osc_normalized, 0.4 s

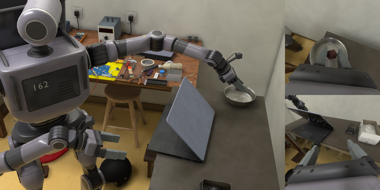R 511 89 142, 34 86 -37, 94 -29 17, 94. L 422 806 88, 39 59 -71, 83 -55 0, 35. Camera 1239 -305 943, -68 46 -58, 55 83 1

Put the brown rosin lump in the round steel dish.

[0.000, 0.000, 0.000, 0.000, 0.000, 0.000, -1.00, -0.028, 0.025, -0.005, 0.000, -0.002, 0.004, 0.34]
